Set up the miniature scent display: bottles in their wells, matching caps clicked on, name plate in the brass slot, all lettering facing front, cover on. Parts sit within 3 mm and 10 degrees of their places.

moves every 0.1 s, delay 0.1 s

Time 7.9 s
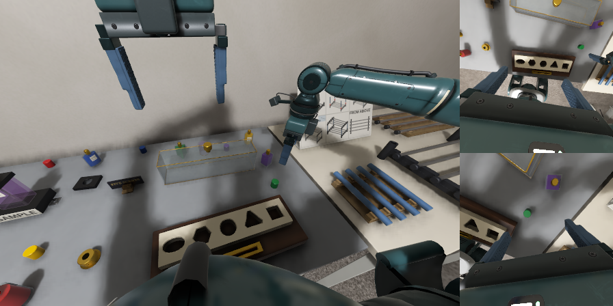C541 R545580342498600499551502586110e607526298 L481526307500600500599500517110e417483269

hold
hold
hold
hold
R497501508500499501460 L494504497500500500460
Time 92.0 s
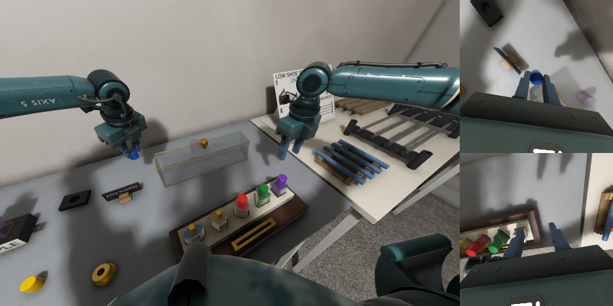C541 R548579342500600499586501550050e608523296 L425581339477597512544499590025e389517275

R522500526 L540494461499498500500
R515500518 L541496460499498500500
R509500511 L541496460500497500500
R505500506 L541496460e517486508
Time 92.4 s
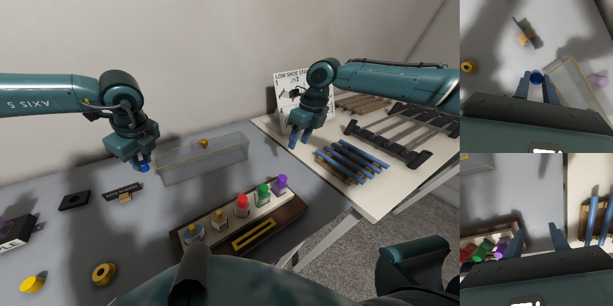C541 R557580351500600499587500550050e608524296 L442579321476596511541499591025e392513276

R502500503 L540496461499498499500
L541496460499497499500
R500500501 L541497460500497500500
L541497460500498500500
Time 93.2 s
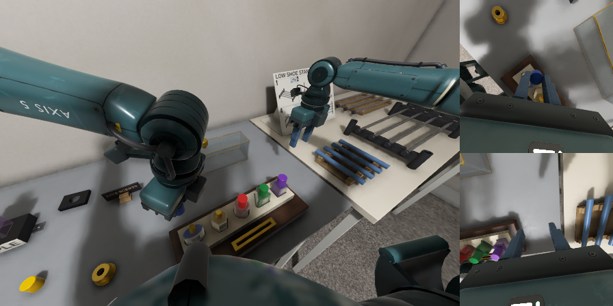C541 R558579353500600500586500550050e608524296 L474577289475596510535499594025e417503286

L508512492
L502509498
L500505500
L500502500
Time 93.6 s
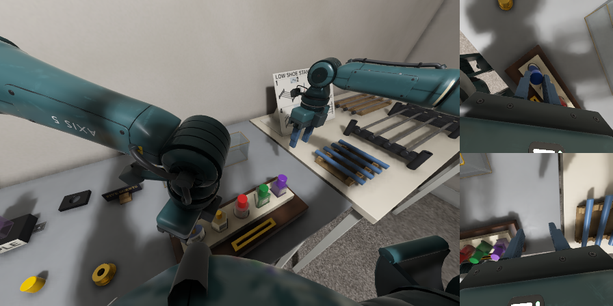C541 R558580353500600500586500550050e608524296 L478581286476597510534499594025e420504288

L500501500
hold
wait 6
L500504500
L500509501
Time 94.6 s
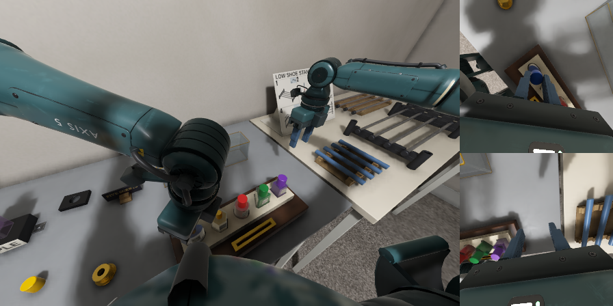C541 R558580353500600500587500550050e608524296 L478582286476597510534499594025e420505288

L500511501
L500511500
L500510500
L500509500
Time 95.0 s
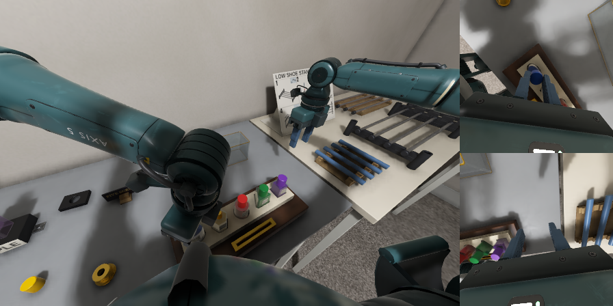C541 R558580353500600500587500550050e608524296 L478586286476597510534499594025e421507290

L500508500
L500507500
L500509500
L500511500
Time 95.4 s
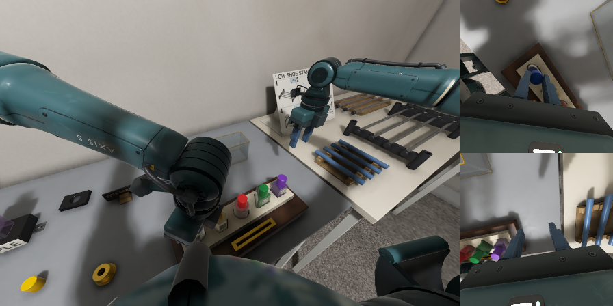C541 R558580353500600500586500550050e608524297 L478588286476596510534499594025e421508290

L499513500
L499514500
L499514500
L499513500
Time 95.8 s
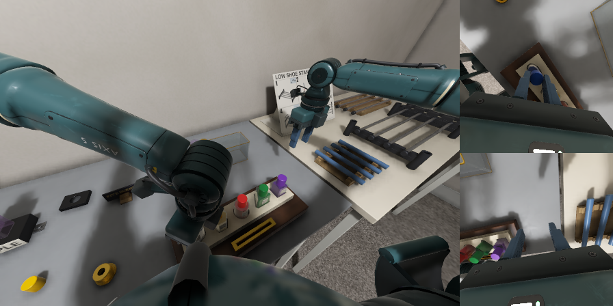C541 R558580353500600500586500550050e608524297 L478589286475596510534499594025e422508291

hold
hold
L499507500
L499503500
L499500500
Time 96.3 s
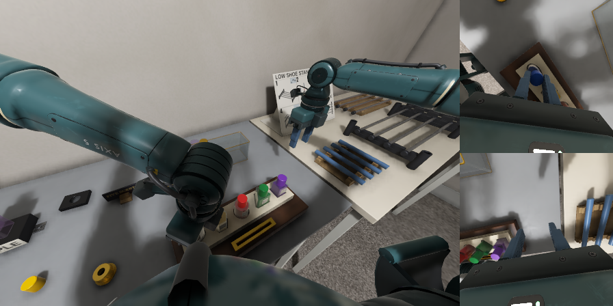C541 R558580353500600500587500550050e608524297 L478590286475596510534499594025e422509291

L499496500
L499495500
L500495500
hold
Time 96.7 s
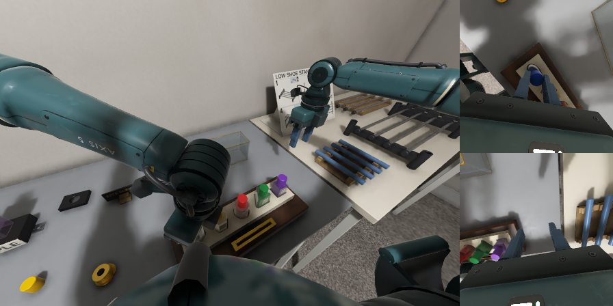C541 R558580353500600500587500550050e608524296 L478588286476597509534499594025e421508290

hold
hold
L500503500
L500505500
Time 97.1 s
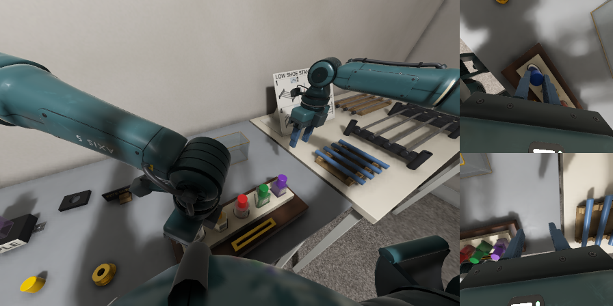C541 R558580353500600500586500550050e608524296 L478588286476597510534499594025e421508290

L500505500
L500503500
hold
L500501500500500500514
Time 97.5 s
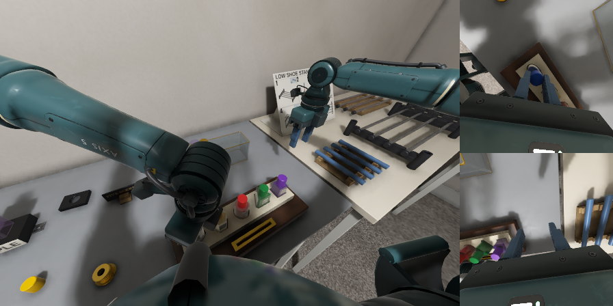C541 R558580353500600500586500550050e608524296 L478590286476597510534499594025e421509291

hold
hold
hold
L500499500
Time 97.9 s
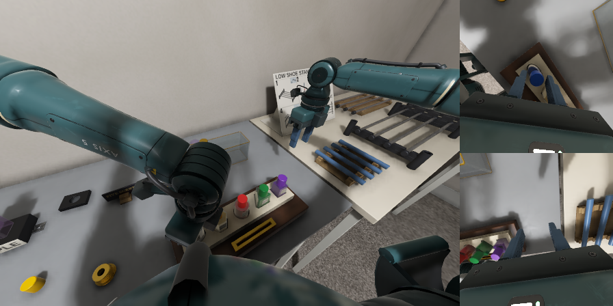C541 R558580353500600500586500550050e608524296 L478590286476597510534499594039e421509291

L500494500
L499487500500500500511
L498480500
L493478500
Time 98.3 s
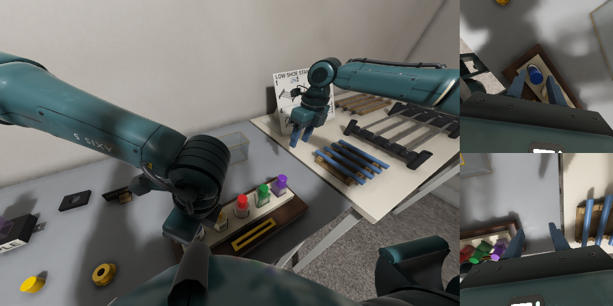C541 R558580353500600500586500550050e608524296 L477585286476597510534499594050e420506289

L478483500500499498500e471492483
L462491500499498497500e453498476
L452500501499497497500
L449507501498497497500
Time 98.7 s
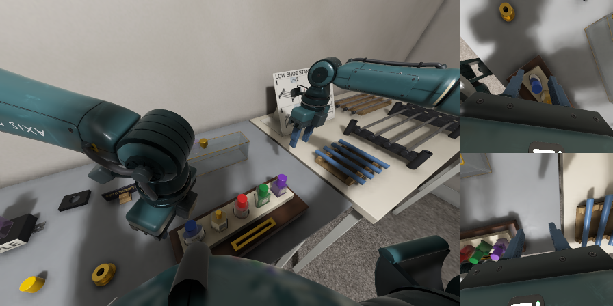C541 R558579353500600500586500550050e608524296 L464580286479597508532499595050e402506280

L449510500498497496500
L450512500499497496500
L450513500499497496500e453522451
L450513498499497497500e458524447
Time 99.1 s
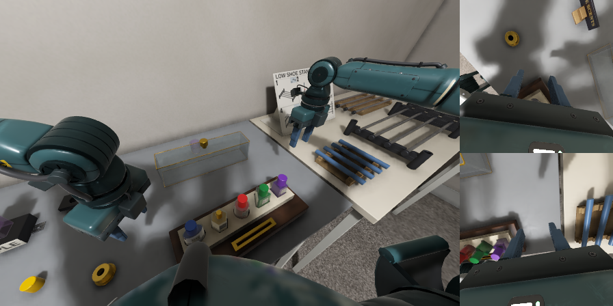C541 R558579353500600500586500550050e608524296 L442585287485599505528499596050e379516262

L450512494499497497500e464529443
L451513490498497496500e469532438
L453513485498497496500e477531435
L454513481499497497500
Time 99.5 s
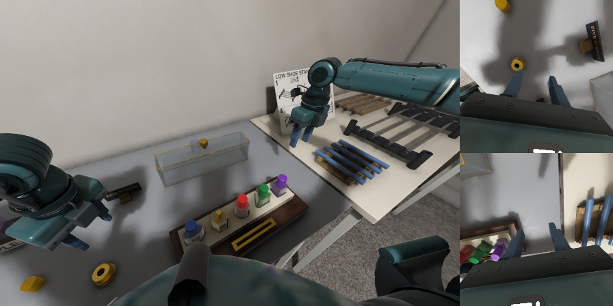C541 R558580353500600500586500550050e608524296 L421591283491600502523500597050e366529236

L455512477499497497500
L456512475499497496500
L457514474499497496500
L459515475499498497500
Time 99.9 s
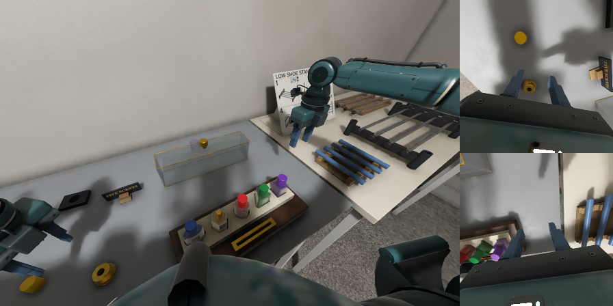C541 R558579353500600500586500550050e608524296 L402596273497600501519500598050e366544207

L466516480499498498500
L474517486500498498500e512515471
L485515492500499499500e508511485
L493512497
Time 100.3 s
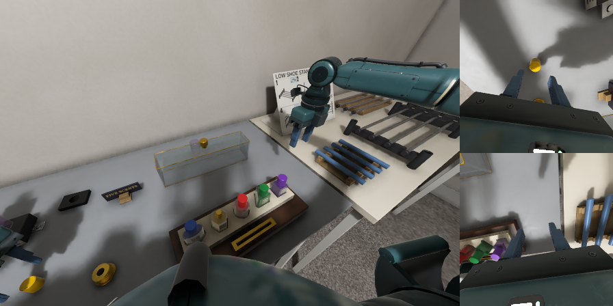C541 R558579353500600500587500550050e608524296 L390603266501600500517500599050e371551193

L498507500
L500505500
L500502500
hold
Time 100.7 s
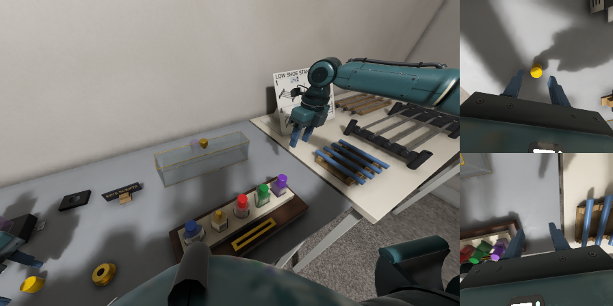C541 R558580353500600500586500550050e608524296 L390605266500600500517500599050e371551192

hold
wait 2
L499505500500500500490
L498511500
L498513500
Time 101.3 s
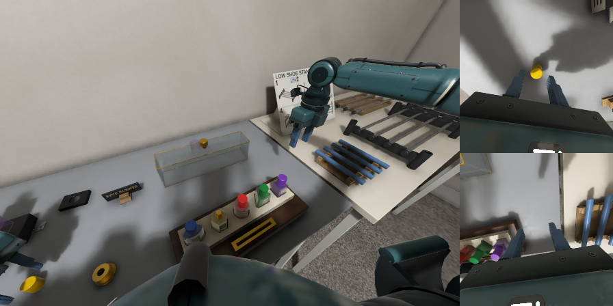C541 R558580353500600500586500550050e608524296 L389607266500600500517500599040e371551192

L500512500
L500509500
L500506501
hold
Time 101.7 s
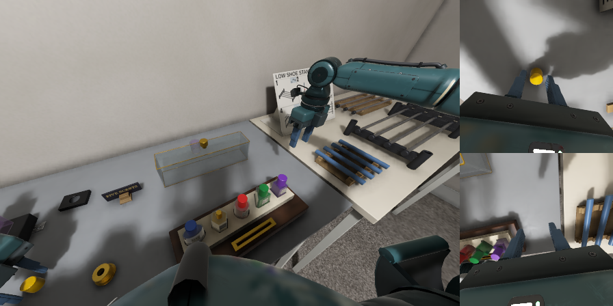C541 R558580353500600500586500550050e608524296 L389611266500600500517500599040e370550193

hold
hold
L500500499500500500460
hold
L500500500
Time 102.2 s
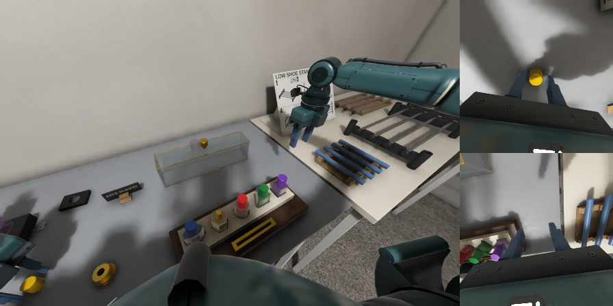C541 R558580353500600500586500550050e608524296 L389612266500600500517500599031e370550193

hold
hold
hold
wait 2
L501492501
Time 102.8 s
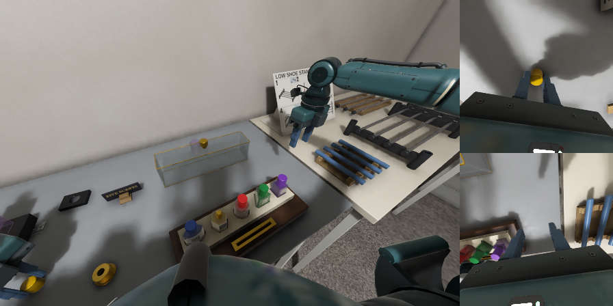C541 R558580353500600500587500550050e608524296 L389612266500600500517500599025e370550193

L505483502
L517477509
L529475516
L538475522
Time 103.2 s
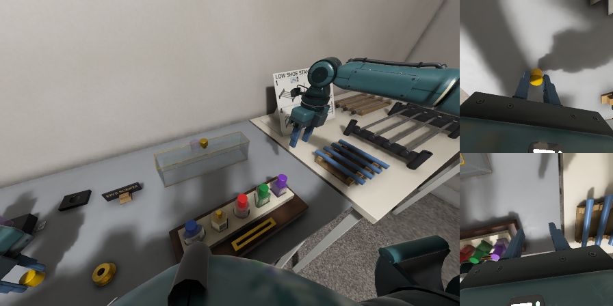C541 R558580353500600500587500550050e608524296 L396603270500600500517500599025e368547200

L543478524
L546479525
L546480525e498466562
L548481523
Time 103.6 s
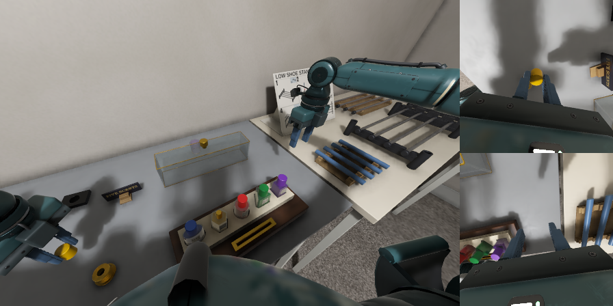C541 R558580353500600500586500550050e608524296 L413595279500600500517500599025e364539217

L548481519
L550481515
L550481512e524469554
L551481510500500500500e528468551
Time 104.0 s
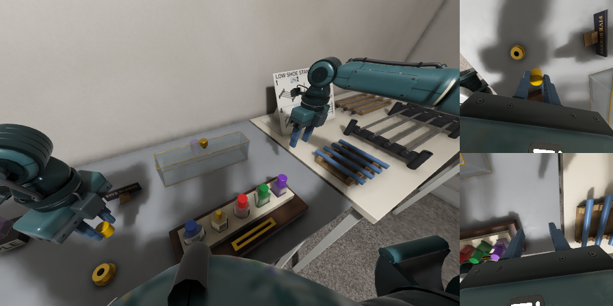C541 R558580353500600500587500550050e608524296 L436586286500600500517500599025e371521249

L552481509e533470548
L553483508e538474545
L553485507e541477541
L553488507e544480537
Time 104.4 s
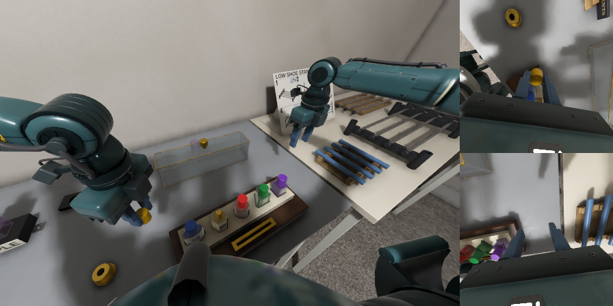C541 R558580353500600500587500550050e608524296 L459578289499600500517500599025e388509269

L554492508e547484535
L555496508e550489532
L555499507e551493529
L547505506e545498523
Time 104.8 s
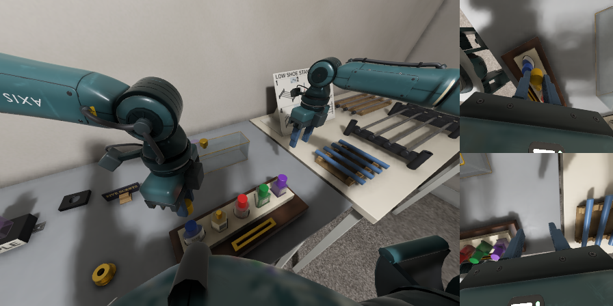C541 R558580353500600500587500550050e608524296 L482576292499600500517501599025e409503283

L537509505
L522512504
L509512502
L502509501
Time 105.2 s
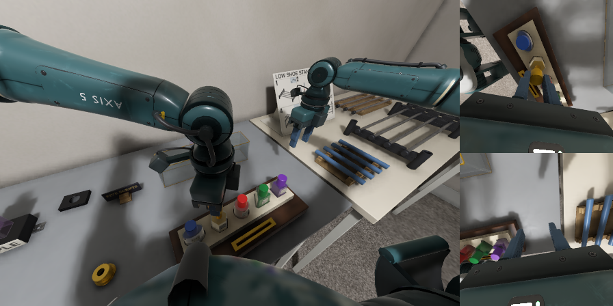C541 R558580353500600500586500550050e608524296 L493581293500600500517500599025e420505289

L500505500
L500502500
hold
hold
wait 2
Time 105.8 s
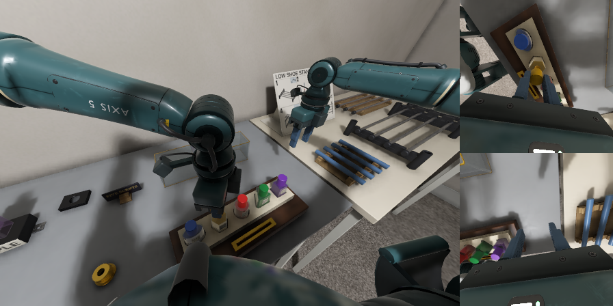C541 R558580353500600500586500550050e608524296 L493582293500600500517500598025e421505289

L499505501
L499510502
L499512501
L500511501
L500510500
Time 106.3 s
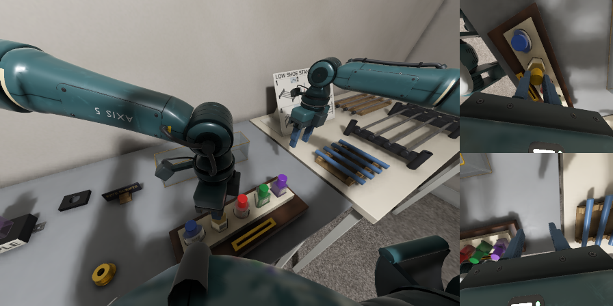C541 R558580353500600500587500550050e608524296 L493586294500600500517500598025e421508290

L500509500
L500508500
L500507500
L500509500
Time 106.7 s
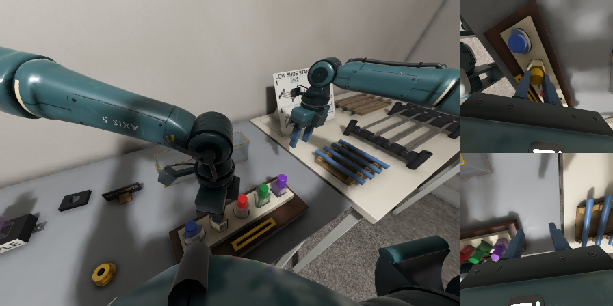C541 R558580353500600500587500550050e608524297 L493588294500600500517500598025e422509291

L499512500
L499513500
L499515500
L499515500
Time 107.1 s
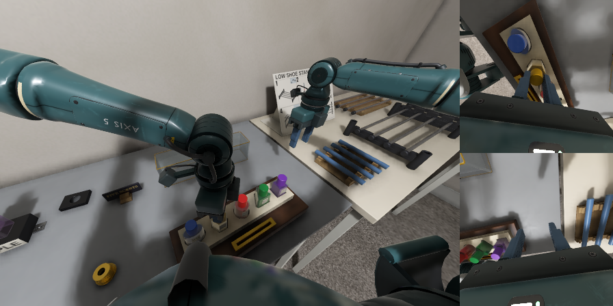C541 R558580353500600500586500550050e608524297 L493589294500600500517500598026e422509292

L499514500
hold
hold
hold
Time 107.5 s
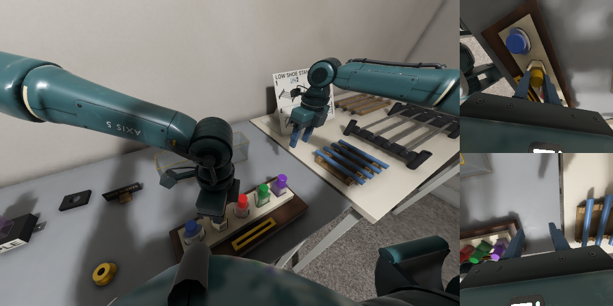C541 R558580353500600500587500550050e608524297 L493590294500600500517499598025e422510292

L499507500
L499504500
L499500500
L499497500
L499495500
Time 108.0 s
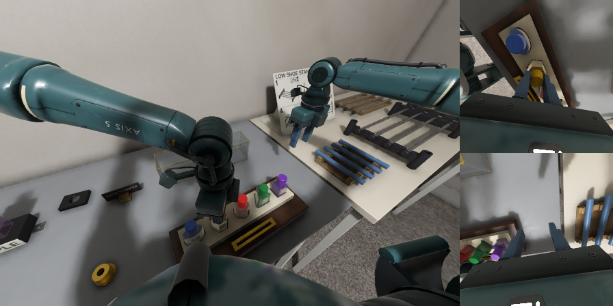C541 R558580353500600500587500550050e608524296 L493590294500600500517500598025e421510291

L500495500
L500497500
hold
hold
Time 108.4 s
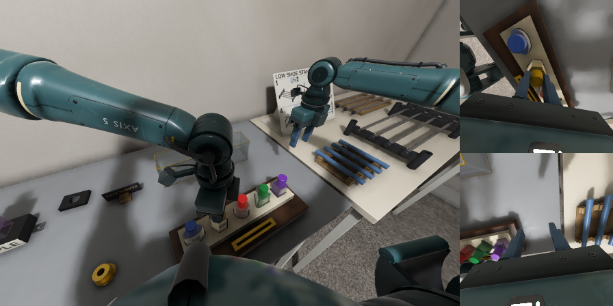C541 R558580353500600500587500550050e608524296 L493589294500600500517500598025e421509291

L500502500
L500504500
L500505500
L500504500
hold
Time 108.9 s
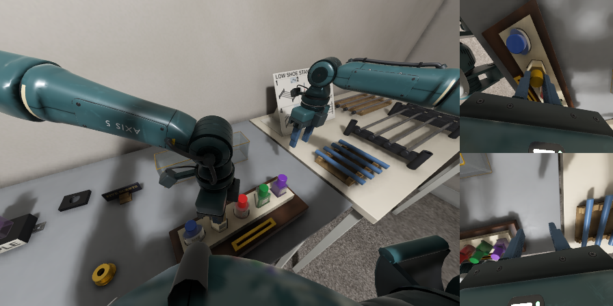C541 R558580353500600500586500550050e608524296 L493590294500600500517500598025e422510291

L500501500500500500513
hold
hold
hold
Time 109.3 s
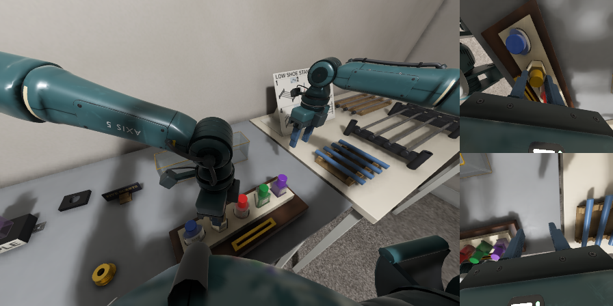C541 R558580353500600500586500550050e608524296 L493591294500600500517500598038e422510291

L500499500
L500493500
L499486500e498490495
L498480500
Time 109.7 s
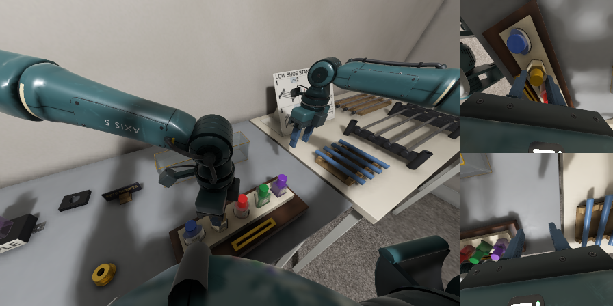C541 R558580353500600500587500550050e608524296 L493588294500600500517500598038e421508290

L494477502500499500490
L479482508500495500500
L463489513500492500500
L453498516500490500500
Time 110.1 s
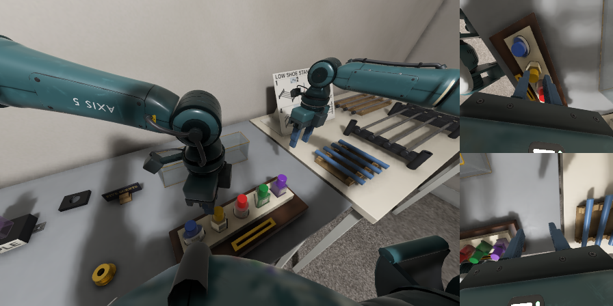C541 R558580353500600500587500550050e608524296 L484580297500600500511500599028e412506286

L450505518500488500500
L450510518500488500500e462509479
L449511518500488500500
L449511518500488500500
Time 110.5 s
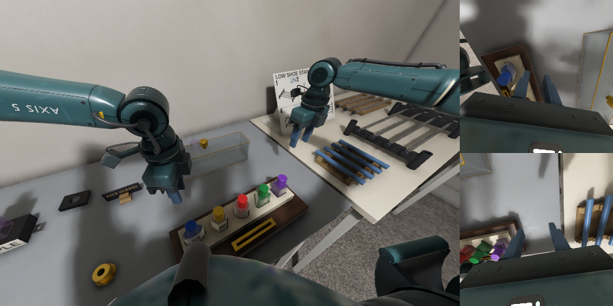C541 R558580353500600500586500550050e608524296 L463583305501600500493500600028e395510277

L450511518500488501500
L450511518500488501500
L450511518500488500500e479511480
L449511518500488500500
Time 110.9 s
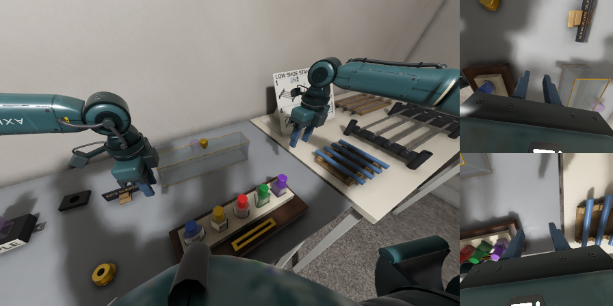C541 R558580353500600500586500550050e608524296 L441588313501600500476500597028e383515268

L449511518500488501500
L451512518500488501500
L452513518500489500500
L459516515500491500500
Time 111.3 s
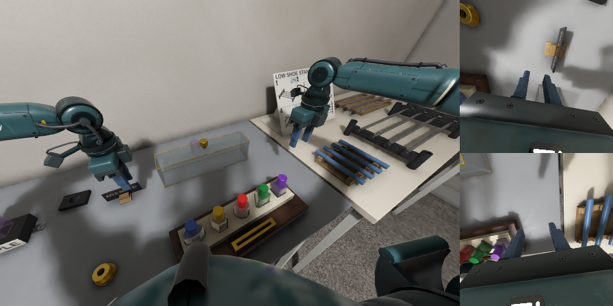C541 R558580353500600500587500550050e608524296 L423592320500600500461500592028e378519262

L468517511500493500500
L481515507501496501500e499504500
L492512503
L499508502
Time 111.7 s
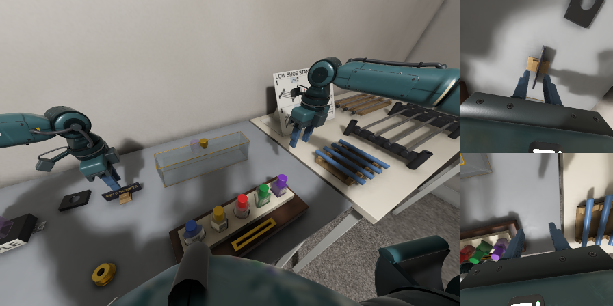C541 R558580353500600500587500550050e608524296 L411599324500600500453500589028e376524260

L500505500
L500502500
hold
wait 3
L500507501500501500490
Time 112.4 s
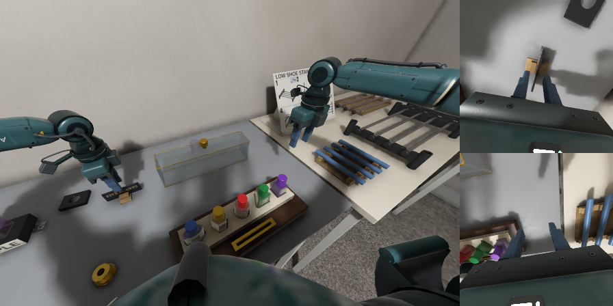C541 R558580353500600500586500550050e608524296 L411601324500600500454500589028e376524261

L499514501
L499516500
L499515500
L500511501
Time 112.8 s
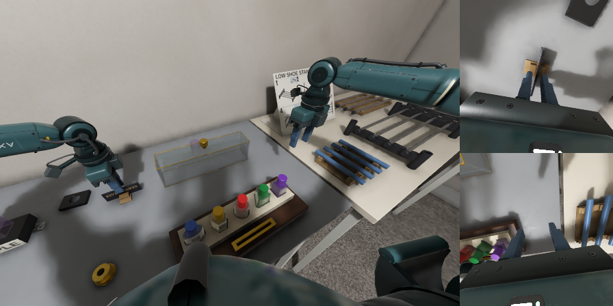C541 R558580353500600500586500550050e608524296 L411606325500600500454500589018e376527262

L500507500
L500503500
hold
hold
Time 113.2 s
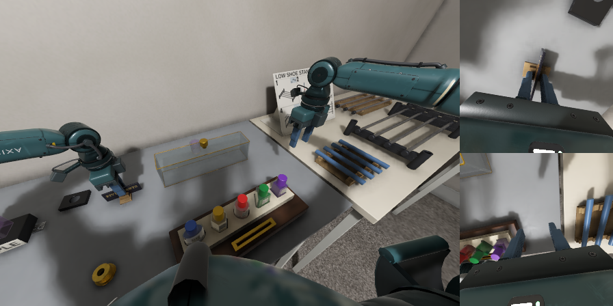C541 R558580353500600500586500550050e608524296 L411609325500600500454500589018e376527262

L500500500500500500482
hold
hold
hold
